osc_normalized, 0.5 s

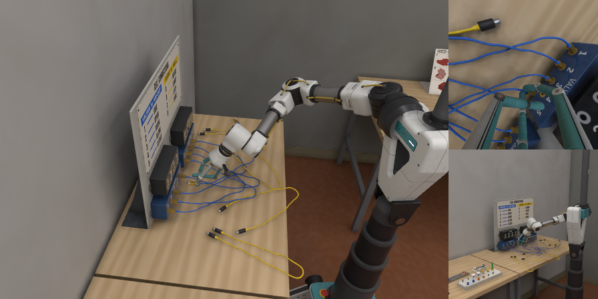R 667 -268 62, 49 -8 -87, 86 -13 50, 24, tips 0 41 169, 7 2 198, -7 2 198. Base. Camera 662 789 1052, -7 -79 -61, -100 7 3

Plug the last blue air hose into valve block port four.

[0.054, -0.008, -0.028, 0.000, 0.000, 0.000, 0.50, 0.000, 0.000, 0.000, 0.000, 0.000, 0.000, 0.000, 0.000, 0.000, 0.000, 0.000, 0.000]
